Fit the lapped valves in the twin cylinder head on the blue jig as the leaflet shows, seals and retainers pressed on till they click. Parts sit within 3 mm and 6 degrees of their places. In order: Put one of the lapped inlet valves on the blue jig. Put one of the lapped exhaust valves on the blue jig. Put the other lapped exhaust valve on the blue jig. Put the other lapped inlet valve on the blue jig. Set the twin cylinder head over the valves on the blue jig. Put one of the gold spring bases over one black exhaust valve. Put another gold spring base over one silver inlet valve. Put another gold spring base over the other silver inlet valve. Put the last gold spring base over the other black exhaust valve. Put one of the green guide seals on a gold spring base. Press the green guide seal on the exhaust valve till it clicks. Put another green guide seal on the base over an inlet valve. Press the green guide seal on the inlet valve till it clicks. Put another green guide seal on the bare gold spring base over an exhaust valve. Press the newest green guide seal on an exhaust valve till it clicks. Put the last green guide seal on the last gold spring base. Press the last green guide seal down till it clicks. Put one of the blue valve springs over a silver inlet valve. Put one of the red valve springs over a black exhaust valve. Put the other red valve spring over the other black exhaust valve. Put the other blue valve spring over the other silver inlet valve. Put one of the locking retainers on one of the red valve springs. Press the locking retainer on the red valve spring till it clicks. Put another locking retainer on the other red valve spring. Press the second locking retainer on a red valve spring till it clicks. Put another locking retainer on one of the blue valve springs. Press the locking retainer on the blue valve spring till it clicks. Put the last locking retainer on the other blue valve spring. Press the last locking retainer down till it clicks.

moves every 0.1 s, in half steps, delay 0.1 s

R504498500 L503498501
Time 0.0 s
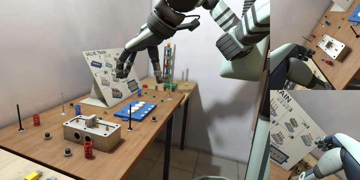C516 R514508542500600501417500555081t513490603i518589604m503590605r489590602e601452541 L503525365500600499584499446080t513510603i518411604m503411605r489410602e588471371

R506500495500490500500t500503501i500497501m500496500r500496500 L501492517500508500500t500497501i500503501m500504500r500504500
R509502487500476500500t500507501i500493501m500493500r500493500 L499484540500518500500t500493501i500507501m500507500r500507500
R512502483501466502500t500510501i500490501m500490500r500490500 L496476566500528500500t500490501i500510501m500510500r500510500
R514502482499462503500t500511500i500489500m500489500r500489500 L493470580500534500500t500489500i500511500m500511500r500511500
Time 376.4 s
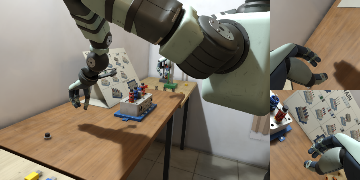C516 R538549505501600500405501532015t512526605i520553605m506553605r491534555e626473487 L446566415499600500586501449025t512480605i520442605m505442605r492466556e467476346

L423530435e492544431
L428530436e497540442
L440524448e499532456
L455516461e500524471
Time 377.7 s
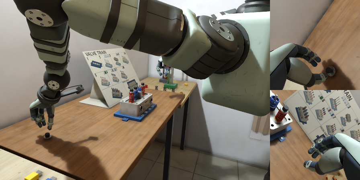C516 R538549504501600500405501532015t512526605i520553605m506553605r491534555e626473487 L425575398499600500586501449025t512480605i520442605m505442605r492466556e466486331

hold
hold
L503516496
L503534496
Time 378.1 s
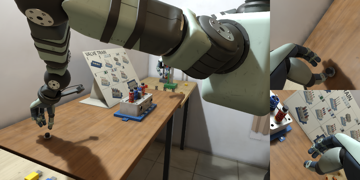C516 R538549505501600500405501532015t512526605i520553605m506553605r491534555e626473487 L425575398499600500586501449025t512480605i520442605m505442605r492466556e466486331

L503538496498500501500
L502530499
L503516501
hold
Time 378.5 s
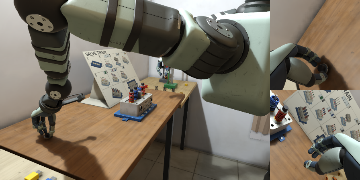C516 R538549505501600500405501532015t512526605i520553605m506553605r491534555e626473487 L426582398499600499586500449025t512480605i520442605m505442605r492466556e464488334

hold
Lt500497500i500501500m500501500
Lt500494500i500504500m500504500
hold
Lt500495500i500504500m500504500
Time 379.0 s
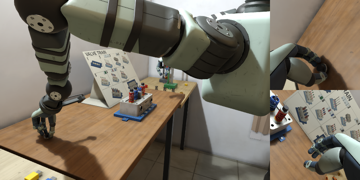C516 R538549505501600500405501532015t512526605i520553605m506553605r491534555e626473487 L426582398499600499586501449022t512478605i520443605m505443605r492466556e464489334

Lt500497500i500504500m500504500
Lt500498499i500501500m500501500
Lt500495499i500502500m500501500r500500498
Lt500499500i500502500m500501500r500500499
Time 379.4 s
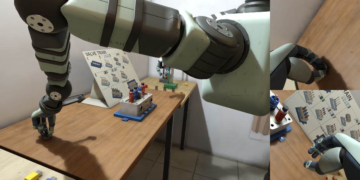C516 R538549505501600500405501532015t512526605i520553605m506553605r491534555e626473487 L426582398499600499586500449012t513473605i520447605m505448605r492466556e464489334

Lt500498500i500501500
Lt500498499r500500499
Lt501496499i500501500m500502500r500500498
hold
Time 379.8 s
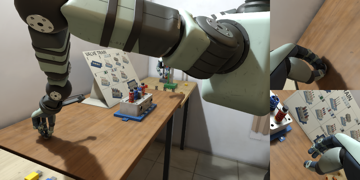C516 R538549505501600500405501532015t512526605i520553605m506553605r491534555e626473487 L426582398499600499586500449010t512471604i520448605m505448605r492466555e464489334

Li500502499m500502499r500500498
Lr500499498
Lt500497499i500502499m500502499
L504496498
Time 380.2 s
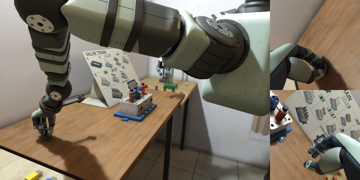C516 R538549505501600500405501532015t512526605i520553605m506553605r491534555e626473487 L426582398499600499586500449009t513471604i520448605m505449605r492466552e464489334

L507480501
L516462510
L537452531
L560450552
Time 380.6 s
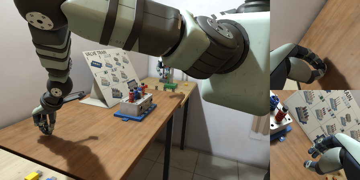C516 R538549504501600500405501532015t512526605i520553605m506553605r491534555e626473487 L427579399499600499586501449009t513471604i520448605m506449605r492465551e465487333

L573450565e503460563
L578454567
L579458569
L579460569
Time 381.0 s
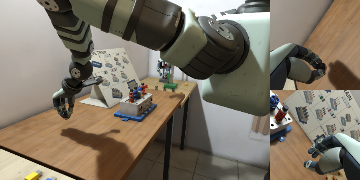C516 R538549505501600500405501532015t512526605i520553605m506553605r491534555e626473487 L443568414499600499586501449009t513470604i520448605m505449605r492465551e467475349

L580462566
L579462569
L577460570e540468590
L579462569e544472585
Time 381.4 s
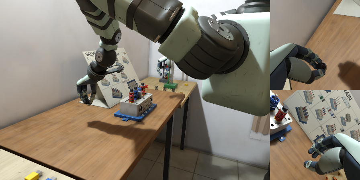C516 R538549505501600500405501532015t512526605i520553605m506553605r491534555e626473487 L457561427499600500586501449009t513470604i520448605m505450605r492465551e472468364

L579464569e550476583
L579464569e554480578
L579466569e559484574
L577468570e562488570
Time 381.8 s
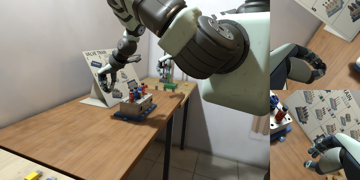C516 R538549505501600500405501532015t512526605i520553605m506553605r491534555e626473487 L477552445499600500586501449009t513470604i520448605m505450605r492465551e486461385

L578472572e565494569
L580476571e567500568
L581484570e568508565
L578492567e569516563
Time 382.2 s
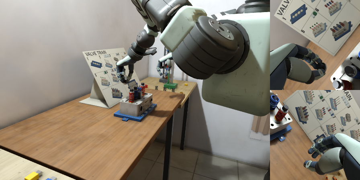C516 R538549505501600500405501532015t512526605i520553605m506553605r491534555e626473487 L491547459499600500586501449009t513470604i520448605m505450605r492465551e496460396

L560512553503500501500e553526552
L538526533
L517520512
L503506501
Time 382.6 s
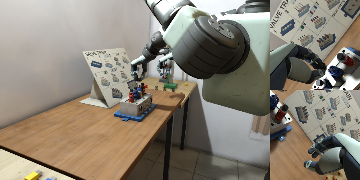C516 R539549505501600500405501532015t512526605i520553605m506553605r491534555e626473487 L505550471499600501586501449009t513470604i520448605m505450605r492465551e509465407

hold
hold
hold
hold
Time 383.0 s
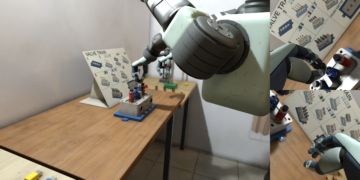C516 R538549505501600500405501532015t512526605i520553605m506553605r491534555e626473487 L505550471499600501586502449009t513470604i520448605m505450605r492465551e509465407

L498498496
L497498495
hold
hold
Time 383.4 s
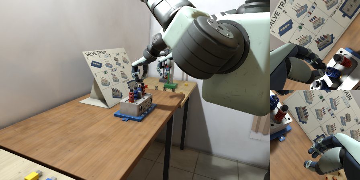C516 R538549505501600500405501532015t512526605i520553605m506553605r491534555e626473487 L505550471499600501586502449009t513470604i520448605m505450605r492465551e508465407

hold
L500502496
L502504495498500501500
L502510495
L500514496
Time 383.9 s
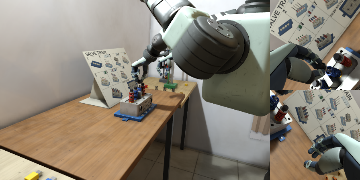C516 R538549505501600500405501532015t512526605i520553605m506553605r491534555e626473487 L505551471498600500586501449009t513470604i520448605m505450605r492465551e509465407

L498520496
L498524496501500497500
L500516496
hold
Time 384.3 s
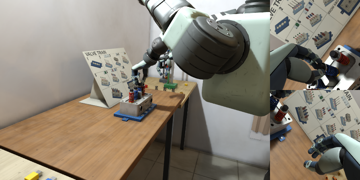C516 R538549505501600500405501532015t512526605i520553605m506553605r491534555e626473487 L505555471499600500586501449009t513471604i520448605m505450605r492465551e508468409

hold
L499498498m500500501
L500498500t500499500i500501500m500500501
L498498501t500501500i500499500m500499500
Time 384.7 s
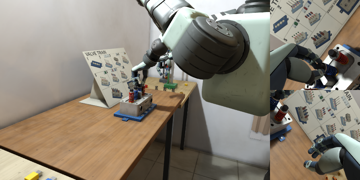C516 R538549505501600500405501532015t512526605i520553605m506553605r491534555e626473487 L505555471499600500586501449009t513471604i520448605m505449605r492465551e508468409

L496498500
L498498496
L501498493
L504498494i500501500
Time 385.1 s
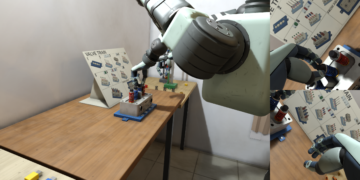C516 R538549505501600500405501532015t512526605i520553605m506553605r491534555e626473487 L505555471499600500586501449012t512473604i520447605m505449605r492465551e508468409

L505498497t501500500i500499500m500499500
L504498500t500501500m500498500
L501498502
L497488499m500499500
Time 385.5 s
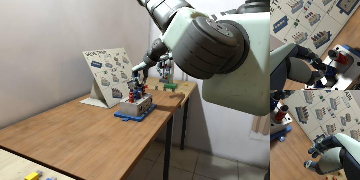C516 R538549505501600500405501532015t512526605i520553605m506553605r491534555e626473487 L506555471499600500586501449012t513472604i520447605m505448605r492465551e508468409

L499478494t500501500r500500501
L508482489t500502500m500499500r500501502
L516492486r500501503
L515500489r500501503
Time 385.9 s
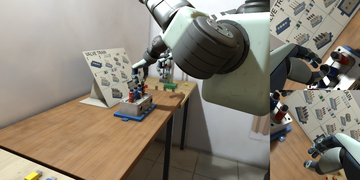C516 R538549505501600500405501532015t512526605i520553605m506553605r491534555e626473487 L506552470500600500586501449014t512474604i520446605m505447605r492466552e509466408

L507504492t500501500
L502508495
L500510496r500500501
L504512494
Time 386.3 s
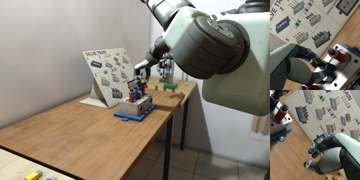C516 R538549505501600500405501532015t512526605i520553605m506553605r491534555e626473487 L508553469499600500586501449016t512475604i520447605m505446605r492467555e509466408

L506516493i500498501m500499501
L506520493
L506526493
L507528492i499498501
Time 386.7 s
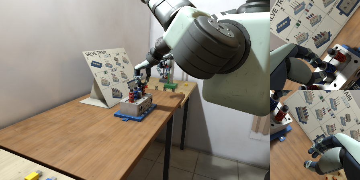C516 R539549505501600500405501532015t512526605i520553605m506553605r491534555e625473487 L508553469498600502586502449016t512475604i520447604m505446604r492466555e510466408

L507532492i500497502m500498502
L507530492
Li500497502m500498502
Li500496502
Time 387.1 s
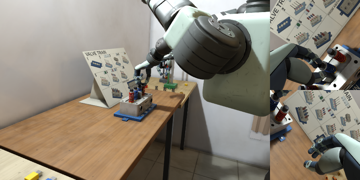C516 R539549504501600500405501532015t512526605i520553605m506553605r491534555e625473487 L508553469497600503586504450016t512475604i520447605m505446605r492466555e510466409

hold
L506528493m500498501
L502512495
L495496498i500496501m501498501
L485494505
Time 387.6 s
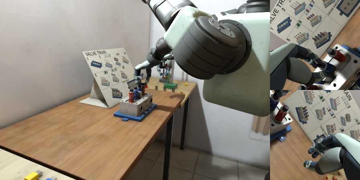C516 R539549505501600500405501532015t512526605i520553605m506553605r491534555e625474487 L509553469498600502586503449017t512475604i520446606m505445606r492466555e510466409

L479498508
L486510504i500501499m500501499
L494520501i500502499
L499516498i500502499
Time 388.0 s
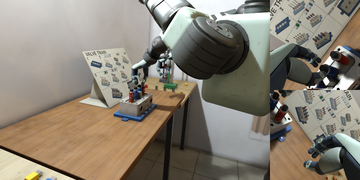C516 R538549505501600500405501532015t512526605i520553605m506553605r491534555e626473487 L505554471499600500586501449019t512475604i520443606m506444606r492466555e509467408

hold
hold
Li500501500m500501500
Lt500496500i500505500m500505500
hold
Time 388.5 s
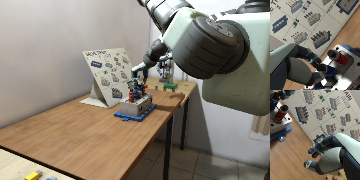C516 R538549505501600500405501532015t512526605i520553605m506553605r491534555e626473487 L505556471499600500586501449017t512475604i519446605m506446605r492466555e508468409

Li500505500
Lt500499500i500501500m500501500
Lr500500499
Lt500498500i500501500m500501500
L498494496r500499498
L498488496
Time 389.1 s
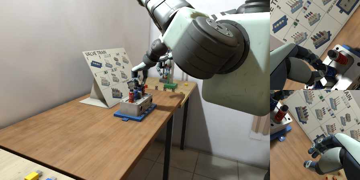C516 R538549505501600500405501532015t512526605i520553605m506553605r491534555e626473487 L505556471499600500586501449011t512473604i520449606m506450605r492466555e508468409

L501476497t501497499i500502499m500502499
L501466497
L501474497i500502499
Lt500500501i500500501m500500501r500501502
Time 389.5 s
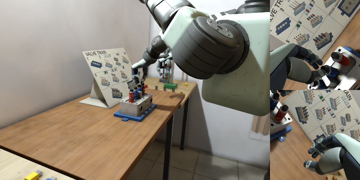C516 R538549505501600500405501532015t512526605i520553605m506553605r491534555e626473487 L505551471499600500586501449006t513470604i520451605m506451605r492466553e509465407

Li500499501
hold
hold
hold
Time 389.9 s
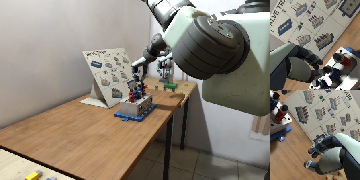C516 R538549505501600500405501532015t512526605i520553605m506553605r491534555e626473487 L505550471499600500586501449007t513471605i520451606m506451606r492466555e509465407

L504476494t500502499i500498499m500498499
L511454490t500500499i500500499m500499499
L532436483t500503500i500497500m500496500
L550434474t500506500i500494500m500493500e539454475
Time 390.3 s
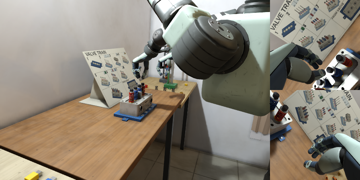C516 R538549505501600500405501532015t512526605i520553605m506553605r491534555e626473487 L507544470500600500586501449009t513471604i520450605m506450605r492467555e510462405

L550444474t500510500i500490500m500490500
L541460479t500509500i500491500
L521478488
hold
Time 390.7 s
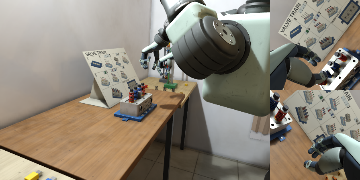C516 R539549505501600500405501532015t512526605i520553605m506553605r491534555e626473487 L517534466499600501586501449027t513480604i520440605m506440605r492467555e516454400

hold
hold
hold
hold
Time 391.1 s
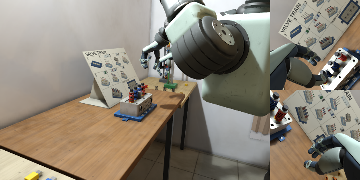C516 R538549505501600500405501532015t512526605i520553605m506553605r491534555e626473487 L516533466500600500586500449030t513482605i520439605m506439605r492467555e517453400

hold
hold
hold
hold
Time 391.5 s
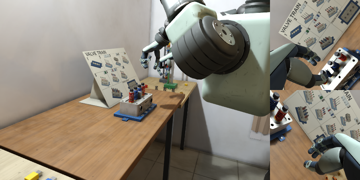C516 R538549505501600500405501532015t512526605i520553605m506553605r491534555e626473487 L517533466500600500586500449030t513482605i520439605m506439605r492467555e517453400

hold
hold
hold
hold
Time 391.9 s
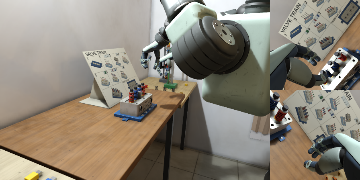C516 R538549505501600500405501532015t512526605i520553605m506553605r491534555e626473487 L517533466500600500586500449030t513482605i520439605m506439605r492467555e517453400

done
